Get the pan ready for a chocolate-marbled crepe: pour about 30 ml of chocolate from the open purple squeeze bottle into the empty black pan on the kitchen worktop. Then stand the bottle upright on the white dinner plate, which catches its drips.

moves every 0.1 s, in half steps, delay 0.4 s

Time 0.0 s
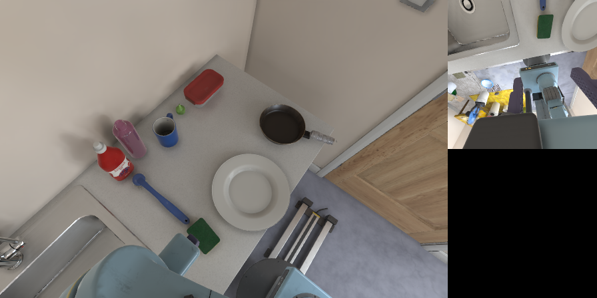C565 R482615237499600500562501578072e558577210

hold
R497510514504502500500
R493522536508502501500
R489536558513502501500
R487544572516504502500
R486552582520506503500
R486554587522504504500
R488556587522502504500
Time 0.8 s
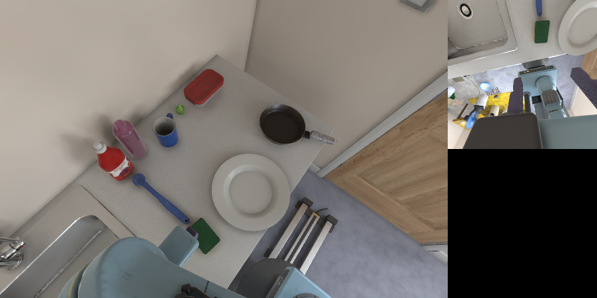C565 R481618242499600504563498577072e557577211

R487558591521502506500
R487556589521502508500
R488556587522500509500
R485558589524498511500
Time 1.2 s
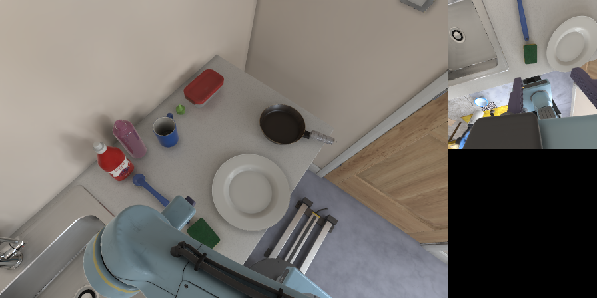C565 R478629260497598519566488574072e553579215

R483558590522496515500
R481558589521494517500
R478556586521492519500
R474552584519490522500
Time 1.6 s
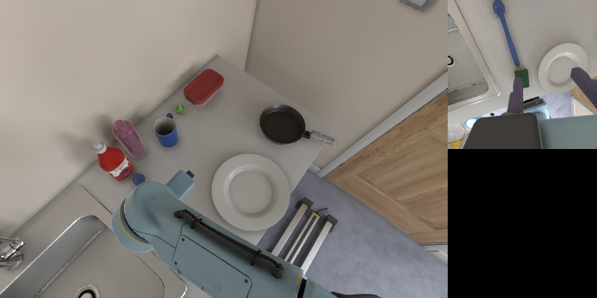C565 R475642280492594534567480571072e548581220

R470550583520488527500
R468542573518488531500
R464534561516486532500
R463526552516484532500
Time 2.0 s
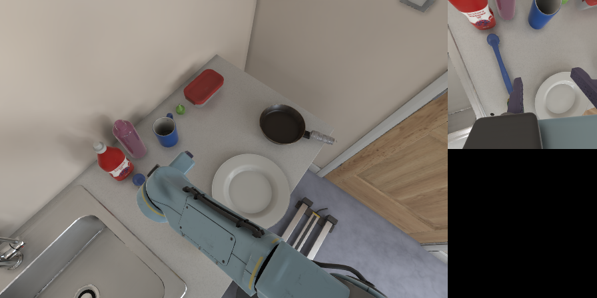C565 R471653297481587546566477571072e544585228

R463520546514482531500
R463514535509482531500
R465508530509482531500
R465504523509480531500
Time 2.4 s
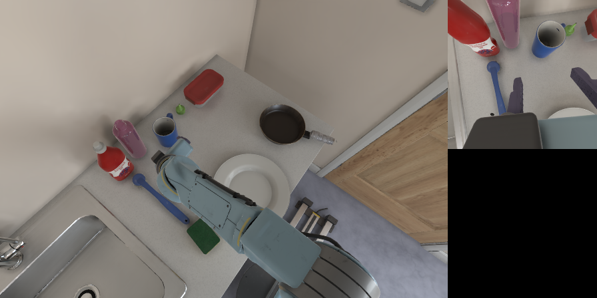C565 R463663314456572554563482576072e540590237

R466500517508478531500
R470498512506478530500
R471496504504478529500
R475494499503478527500
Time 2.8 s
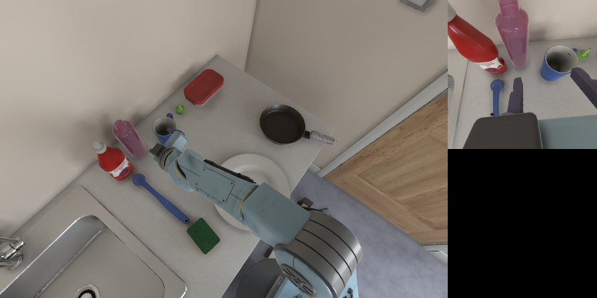C565 R455666322435556551555489583072e541596249

R482494497504480523500
R487496495504484519500
R490496494501486515500
R494498498
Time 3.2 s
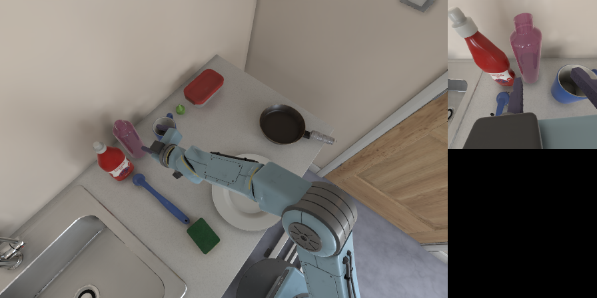C565 R448666324417538541543497590072e547603263

R500500500500496504500
hold
R500500500500500500500
hold
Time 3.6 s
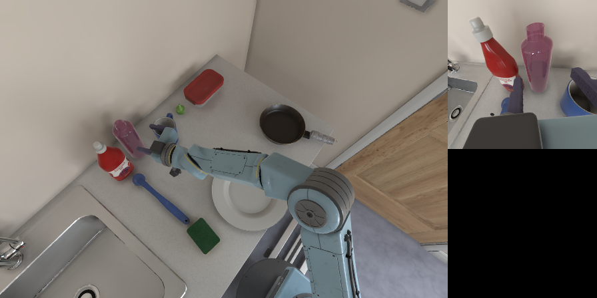C565 R446665323409527532533500594072e553610272

hold
hold
R480502507
R458504514
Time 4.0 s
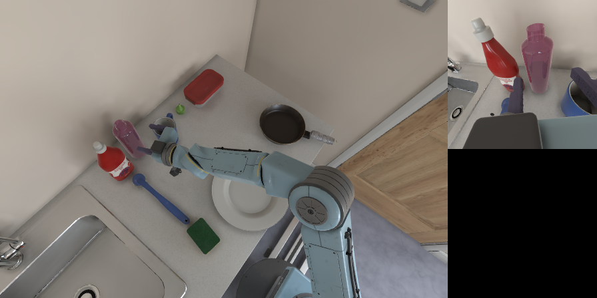C565 R446665323408526530532500595072e554611273

R446510518
R446508518
R446512518
R446514518
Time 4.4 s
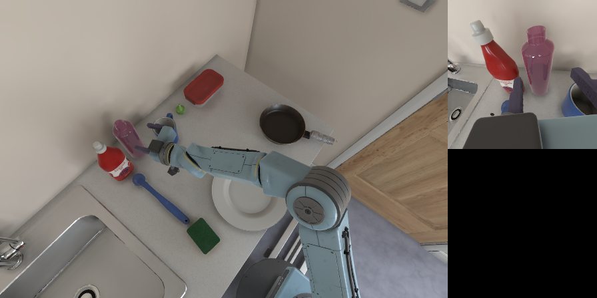C565 R443665324408526530531500595072e553612274

R456512515
R465508512
R483504511
R497502507
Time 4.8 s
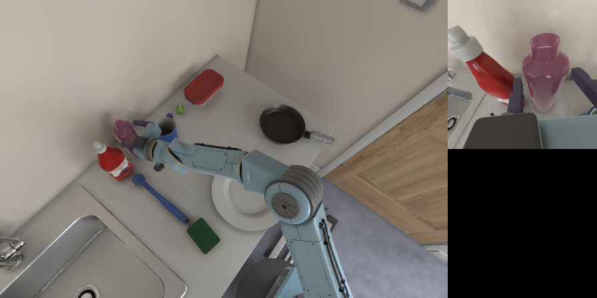C565 R432667327408526530531500595072e544620277

hold
hold
R500500500500500500460
R500500500500500500460
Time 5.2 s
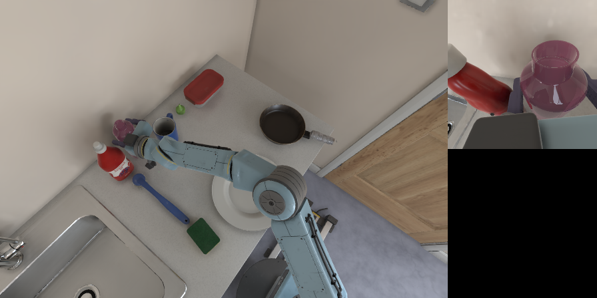C565 R424670330408526530531500595072e540628280

R502500501500500500460
R500500500500500500460
R500500500500500500490
R500500500500500500490
R500500500500500500490
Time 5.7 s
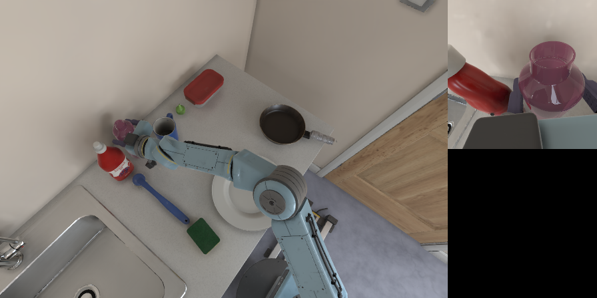C565 R425669330408526530532500595067e540628280

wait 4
R506480496
R514462492
R532448482
R549448472
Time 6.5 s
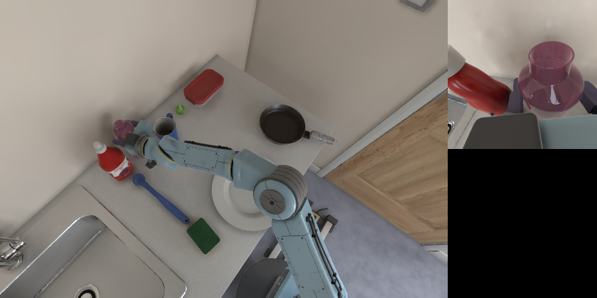C565 R425669331408526530532500595062e540628280

R567452464502504501500
R583460461502508501500
R592468462501512498500
R598476469501514498500
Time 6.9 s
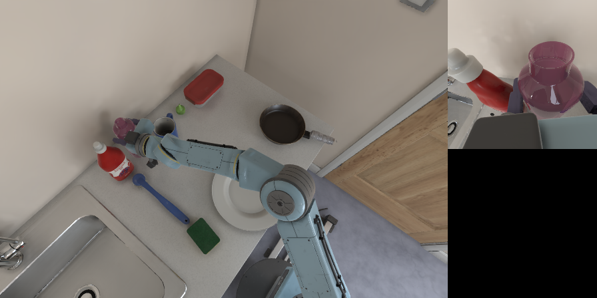C565 R428663329408526530532501595062e544622278

R602484475502516501500
R606490481502520501500
R607494489503522497500
R608498496507522494500
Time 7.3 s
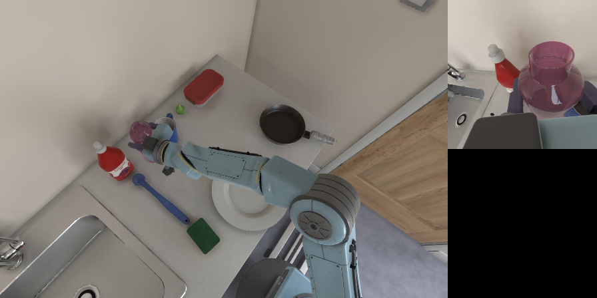C565 R443655321410526535536500593062e553603265

R611502506512524492500
R609506516517524489500
R605508521518524486500
R603508527519526484500
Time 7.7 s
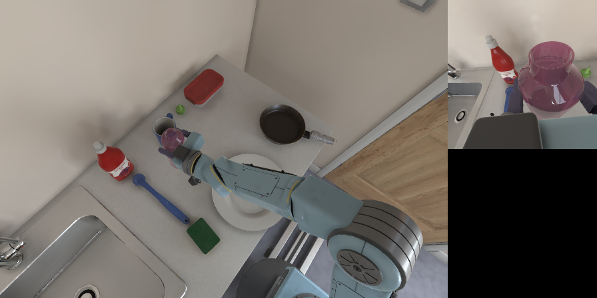C565 R468652316417526549550499586062e561590250

R597508531520526480500
R590510534521524478500
R586512537522522476500
R582512538520522476500
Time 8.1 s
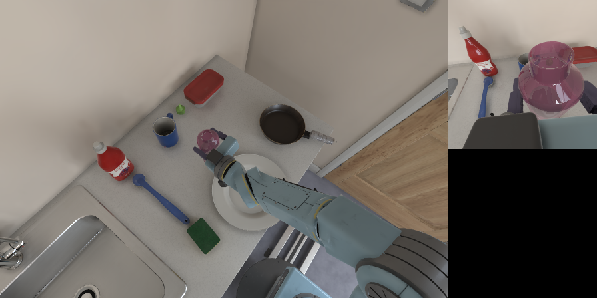C565 R492654319429526566565486575062e566584240

R579512539518522475500
R575512539516522474500
R574512541517520472500
R573512543517520472500
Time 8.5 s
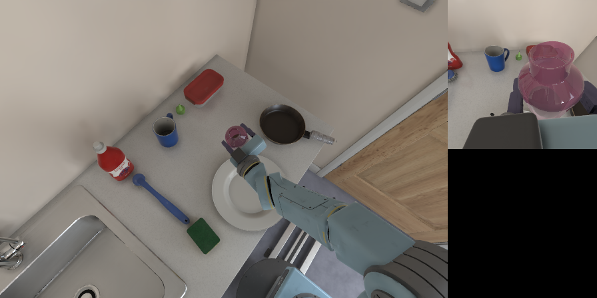C565 R512656326447524581573464559062e567583237

R575512544515520472500
R575514546514520469500
R572514547512520468500
R573514549512520468500
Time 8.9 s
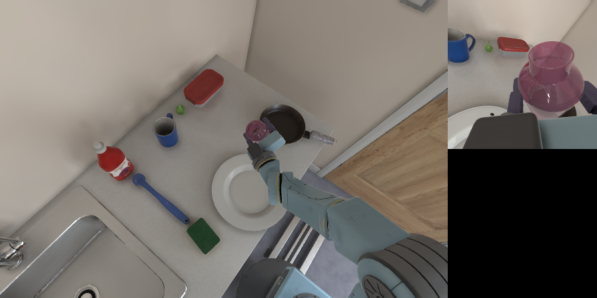C565 R529659334465522591572444541062e565584240

R575514550510518469500
R580516554510520469500
R581518557508520469500
R580518559508518469500
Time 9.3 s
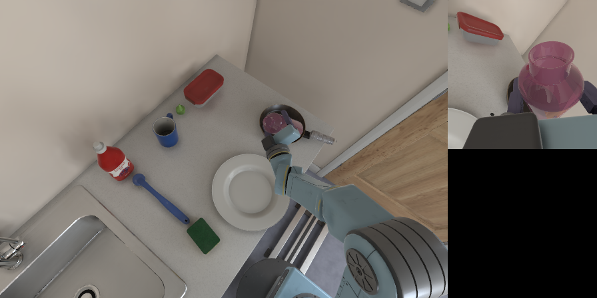C565 R544661343481518597564428526062e563588247

R576516555506514474500
R566516547503512480500e510532542
R551512534502508484500
R539510526502506488500
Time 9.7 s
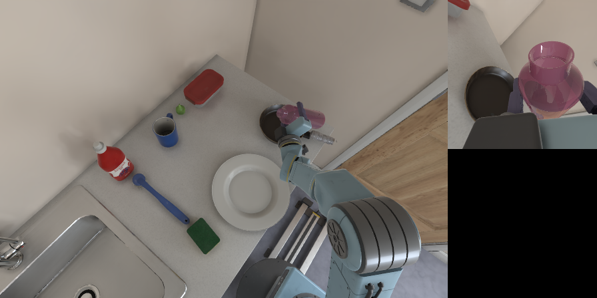C565 R561665355499513599549414512062e561594257

R518504513
hold
R501498498
hold
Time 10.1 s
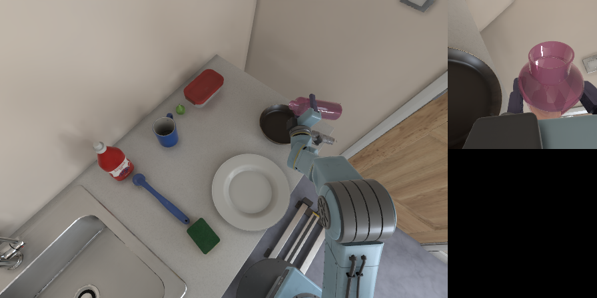C565 R577669367512509599533406505062e562601266

hold
R504504501500500496500
R507508505501500492500
R508510507502500490500
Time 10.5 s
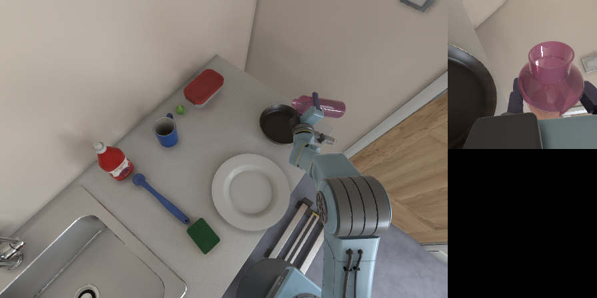C565 R580670369513508599531405504062e563603268

R509506505502500488500
R511506504501500487500
R509506505501500487500
R509506505502500488500
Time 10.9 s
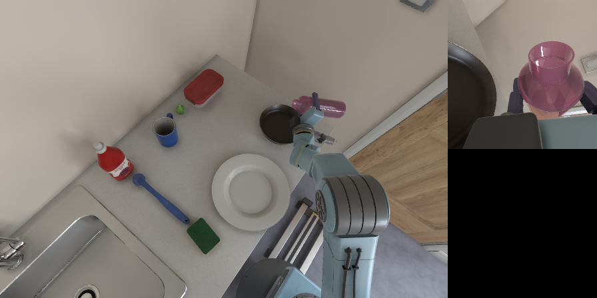C565 R580671369513508599529404504062e562604269

R509506505502500488500
R510508506502500490500
R509506505502500490500
R506502502502500490500
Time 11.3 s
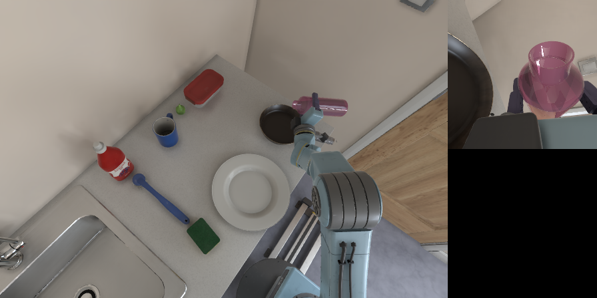C565 R582673371514506599521402503062e562606271

R502498501501500492500
R500496500500500494500
R500496500500500494500
R500496500500500494500
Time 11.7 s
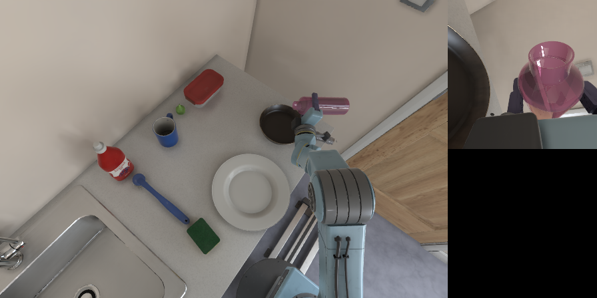C565 R584674372514503599514401501062e562609274

R500496500
R500496500501500496500
hold
hold
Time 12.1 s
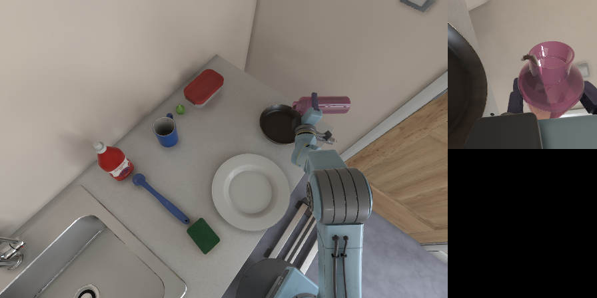C565 R585674372514502599509400501062e561609274

R501498498499500497500
hold
R500498500
hold
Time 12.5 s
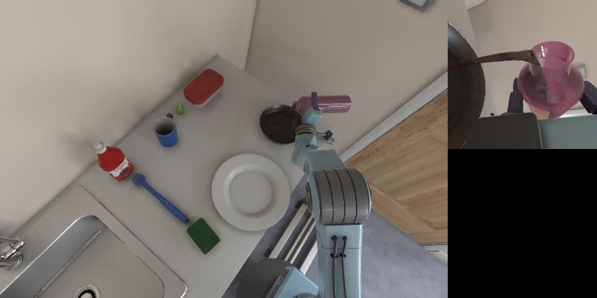C565 R585673372514502599507400501062e561609274

hold
hold
hold
hold
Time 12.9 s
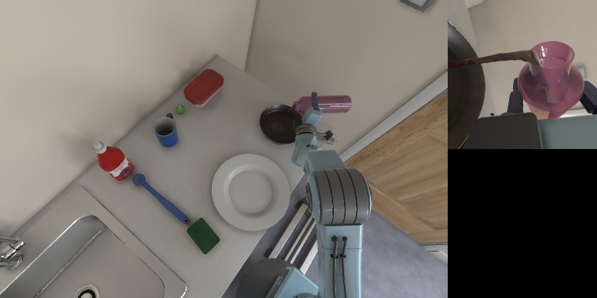C565 R585673372514502599507400501062e560609273

hold
hold
hold
hold
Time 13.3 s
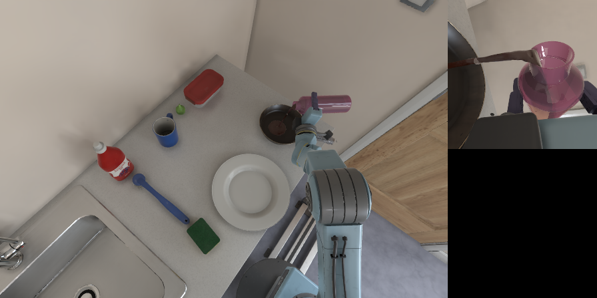C565 R585673372514502599507400501062e560609274

hold
hold
hold
hold
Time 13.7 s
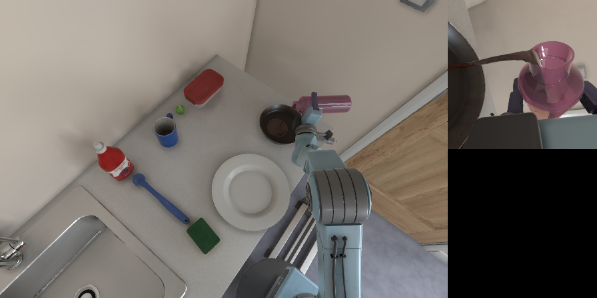C565 R585673372514502599507400501062e560609274

hold
R498498499501500503500
R498496499499500508500
R498492499498500512500
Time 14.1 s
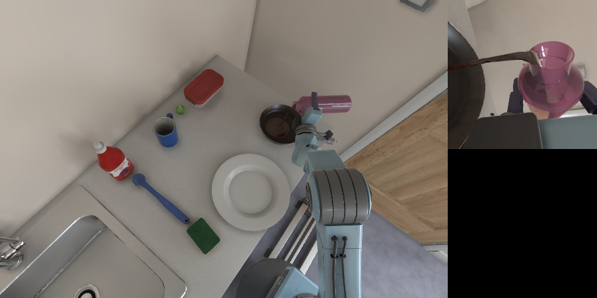C565 R585673372514502599507400501062e560609274

R498488499499500515500
R496488499499500519500
R494484498498502521500
R491458495497502520500
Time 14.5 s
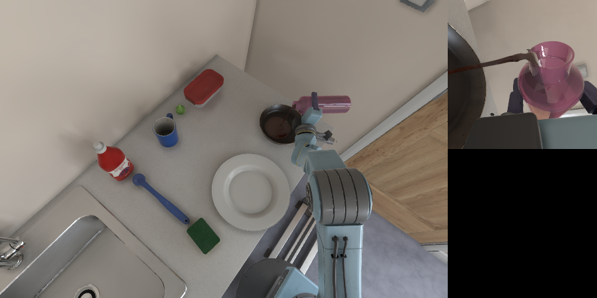C565 R584673372514502599509400501062e561609273

R487434489497502520500
R481426476498502527500
R472434468499504532500
R466448461496506533500
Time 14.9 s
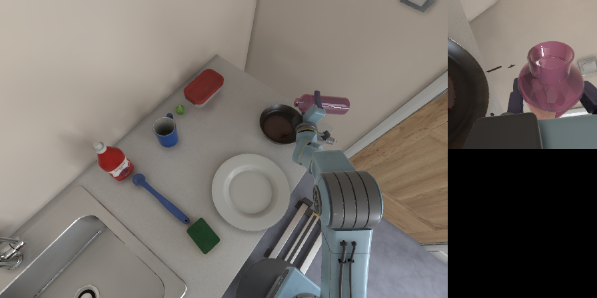C565 R584671372514506599523403502062e563605271

R461460457498508533500
R458474452498508533500
R453484450498506533500
R452492447500508534500
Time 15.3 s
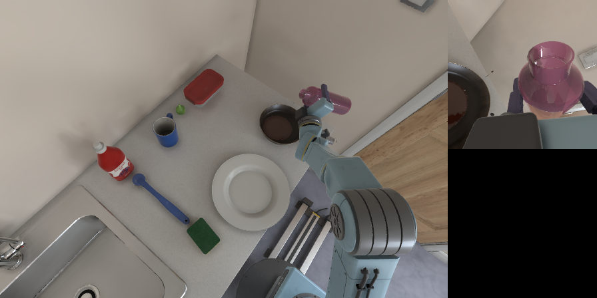C565 R580658368514511598542409504062e564595259

R454498448501508532500
R450500445501508532500
R451500443502508535500e502484462
R449500444502508535500
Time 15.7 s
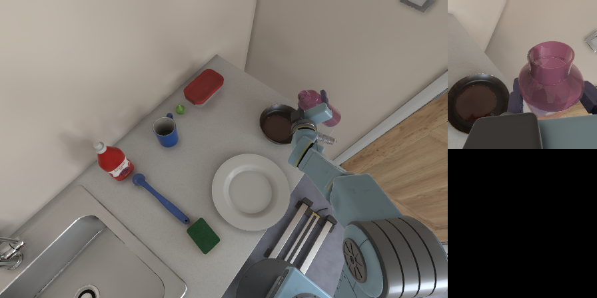C565 R570650357516518597568427502062e563587246

R450500445502510533500
R446498441502510533500
R443500437504510534500
R440500434504510534500
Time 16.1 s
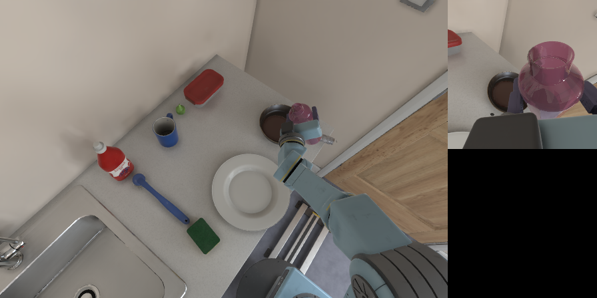C565 R561650346517522596583445498062e562583237

R435500430505510532500
R432500425505512527500
R432500425504512523500
R440508434505510515500
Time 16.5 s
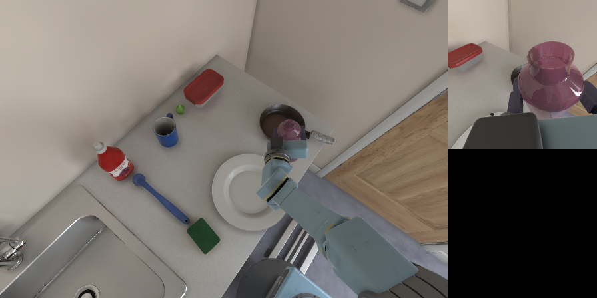C565 R548650331517525595596473490062e561581229

R455518451503508508500
R472532472
R489538489
R498528499
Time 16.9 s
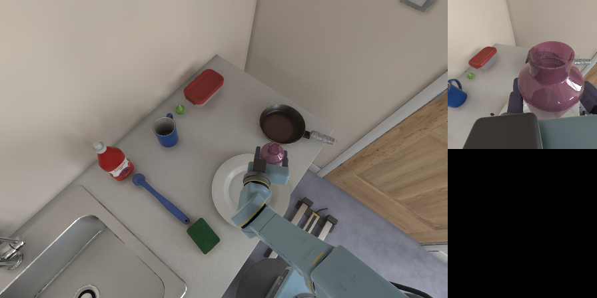C565 R533651315520526594598495481062e559579222

hold
R502500501500502500500
R500498500
hold
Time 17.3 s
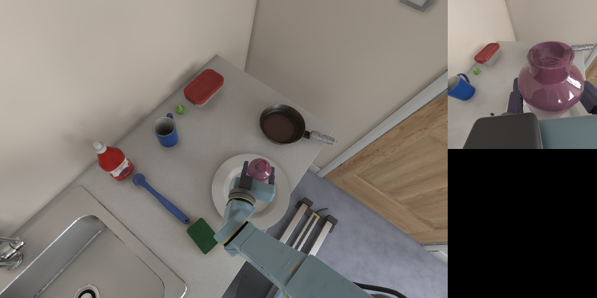C565 R527657307522526594597499477062e552581223

hold
hold
hold
hold
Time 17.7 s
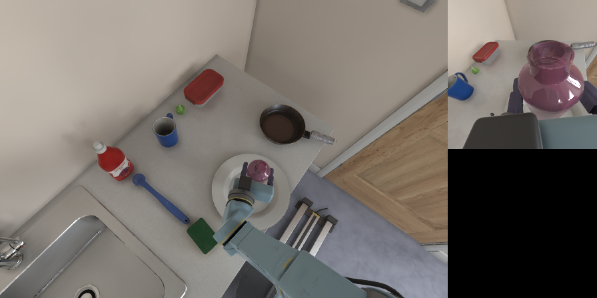C565 R527658308523526594597500476062e551582224

hold
hold
hold
hold
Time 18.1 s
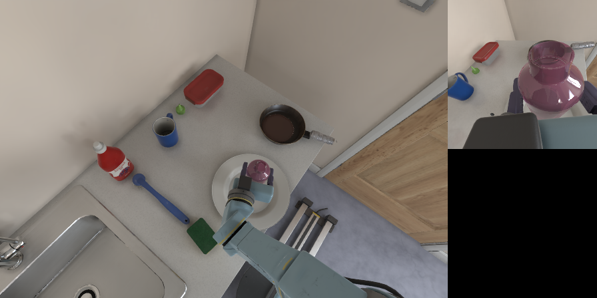C565 R527658308523526594597500476062e551581224

hold
hold
hold
hold
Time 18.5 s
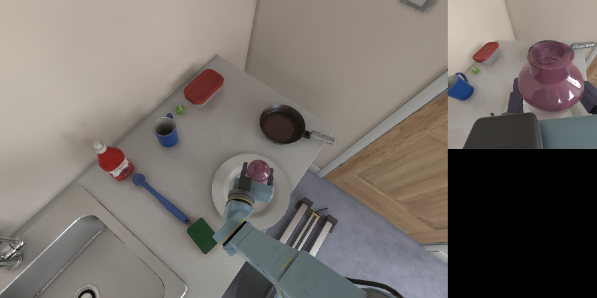C565 R527658308523526594597500476062e551581224

hold
hold
hold
hold
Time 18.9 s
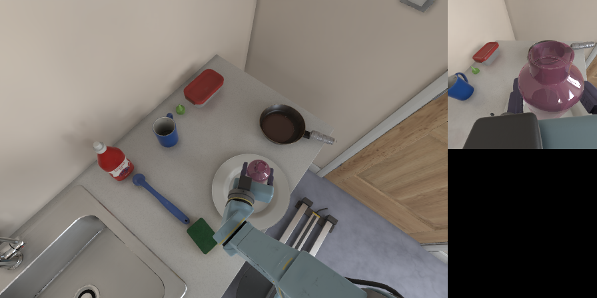C565 R527658308523526594597500476062e551581224

hold
hold
hold
hold
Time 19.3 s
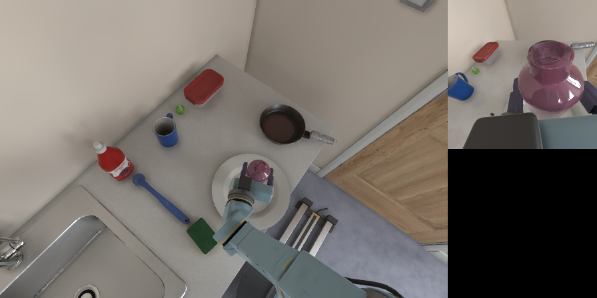C565 R527658308523526594597500476062e551581224

hold
hold
R500514500
R500530500
